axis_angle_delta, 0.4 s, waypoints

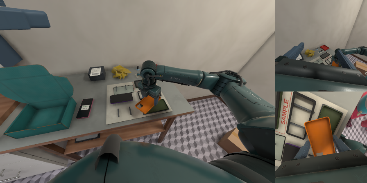R 431 -165 81, 5 -14 -99, -83 -56 4, 76. L 354 135 482, 78 -61 -14, -63 -75 -20, 110. Base. Head -13 45. Camera 109 -18 490, 69 -16 -70, -23 -97 0

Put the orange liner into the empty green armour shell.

right position: -0.3 -3.3 -1.3; rotation: -0.02 0.01 -1.00 28.5; gripper: 7.4
left position: 0.0 0.0 0.0
